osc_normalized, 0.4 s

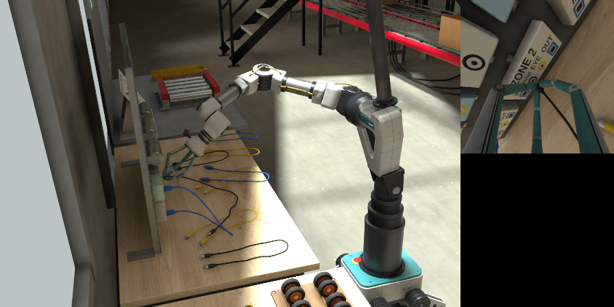R 868 -177 93, 78 2 -62, -62 -2 -78, 8, tips 0 -7 198, 10 5 199, -11 6 199. Base. Camera 963 1562 986, -18 -88 -43, -97 23 -7

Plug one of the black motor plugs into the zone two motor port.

[0.022, 0.000, -0.003, 0.000, 0.000, 0.000, 1.00, 0.000, 0.000, 0.000, 0.000, 0.000, 0.000, 0.000, 0.000, 0.000, 0.000, 0.000, 0.000]
